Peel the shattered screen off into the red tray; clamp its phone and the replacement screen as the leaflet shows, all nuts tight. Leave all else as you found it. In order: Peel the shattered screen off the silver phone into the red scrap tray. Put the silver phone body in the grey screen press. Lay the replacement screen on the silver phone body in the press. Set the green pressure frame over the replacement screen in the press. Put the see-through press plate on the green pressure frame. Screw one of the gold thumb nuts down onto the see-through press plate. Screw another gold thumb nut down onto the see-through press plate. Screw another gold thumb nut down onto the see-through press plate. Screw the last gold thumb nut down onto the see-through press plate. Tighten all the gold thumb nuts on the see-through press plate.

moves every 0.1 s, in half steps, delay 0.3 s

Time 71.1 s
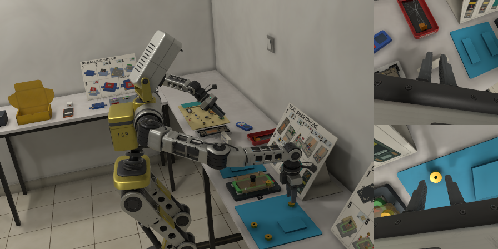C525 R583755595500600500514500401036e512690585 L528722749566570473463500407014e431673801

R500508500
hold
hold
R500500500500500500483
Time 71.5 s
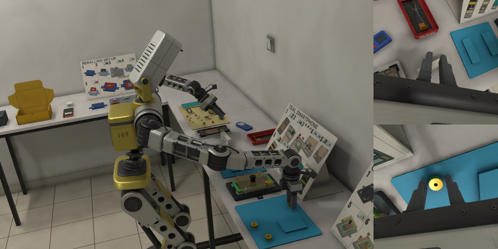C525 R583760595500600500514500401036e512692587 L528722749566570473463500407014e431673801

hold
hold
R500500500
R500500500500500500493
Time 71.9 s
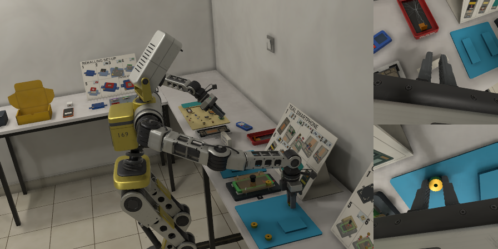C525 R583760595500600500514500401025e512692587 L528722749566570473463500407014e431673801

R500500500500500500504
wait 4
R500476500
R499448502
R493420506500496500500
R482412517500488500500
R458434539500470500500
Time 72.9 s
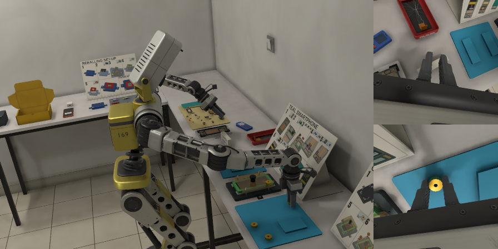C525 R583755595500600499514499401025e512690585 L528722749566570473463500407014e431673801

R434468562501454503500
R422490574501446503500
R421498578501444503500e481498473
R421502578499444502500e486498481
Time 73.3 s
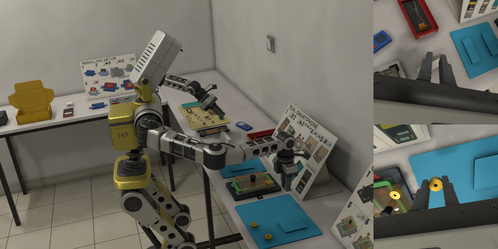C525 R574741603501600499534499406025e507685576 L528722749566570473463500407014e431673801

R421502578501444503500e493500491
R419504577501444503500
R421502578501444503500
R421502578499444502500
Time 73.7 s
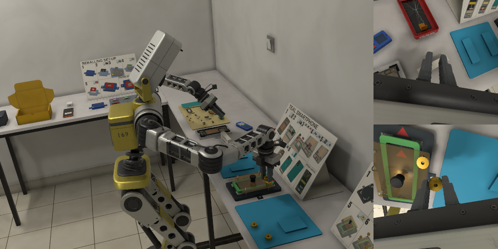C525 R557741620501600500569499428025e504684571 L528722749566570473463500407014e431673801

R424504575499446502500
R435514564501454503500
R450522549502464501500
R471528529502480501500
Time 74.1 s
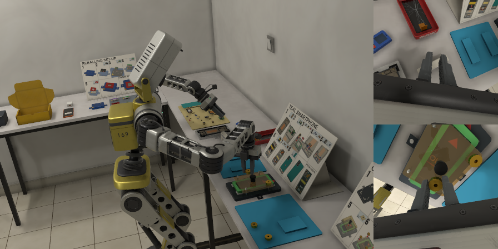C525 R539741638500600499594499466025e506686574 L528722749566570473463500407014e431673801

R488528513500492500500
R499520502
R502508501
R500502500
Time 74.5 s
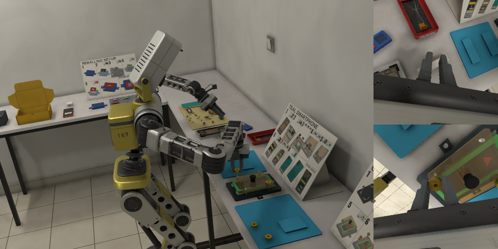C525 R533746644500600500598500479025e507689577 L528722749566570473463500407014e431673801

hold
hold
hold
R502506501
R502512501500508500500
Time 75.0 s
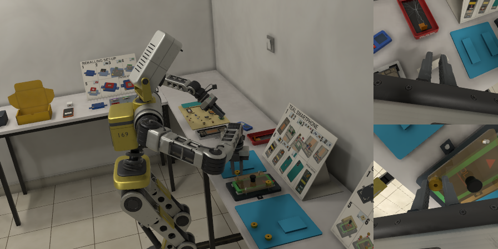C525 R533747644500600500598500479025e507689577 L528722749566570473463500407014e431673801

R500512500500548500500
R500508500500592500500
R500504500500612500500
R500504500500616500500
R500504500500616500500
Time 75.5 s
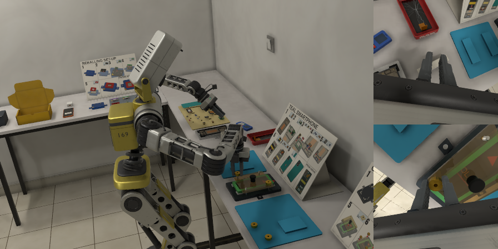C525 R534749644500600500590500456025e507691577 L528722749566570473463500407014e431673801

R500504500500616500500e497508501
R500504500500616500500
R500502500500616500500
R500502500500616500500
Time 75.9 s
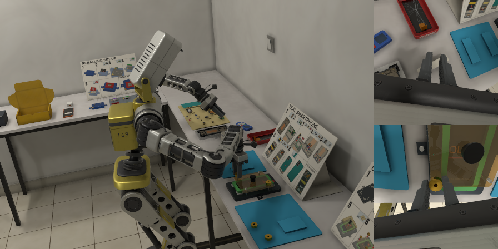C525 R534750644500600500524500403025e506694577 L528722749566570473463500407014e431673801

R500502500500616500500
R500502500500616500500
R500502500500608500500
R501502498500568500500
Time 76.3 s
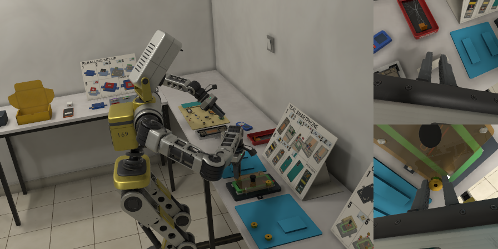C525 R534751644500600500433500426025e505697578 L528722749566570473463500407014e431673801

R501502498500524500500
hold
hold
R500502500500500500511
